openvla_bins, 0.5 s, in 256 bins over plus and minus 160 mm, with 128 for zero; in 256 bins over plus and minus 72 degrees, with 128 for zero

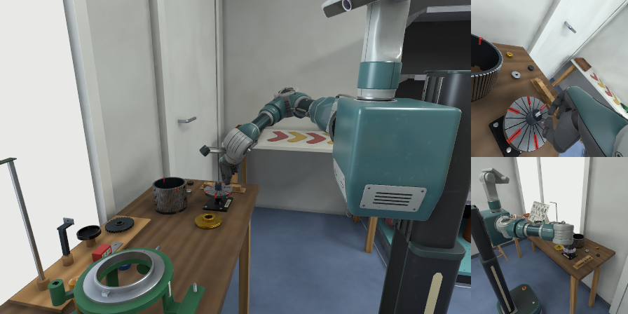R -37 96 1021, -3 92 39, -24 -39 89, 0, tips 17 37 106, 19 57 108, 7 43 69, -10 41 60, -22 40 55. Base. Camera 469, 0 -96 -29

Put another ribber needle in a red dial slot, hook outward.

130 117 199 132 59 110 0 128 128 128 128 129 128 128 128 130 128 128 131 128 128 129 128 128 128
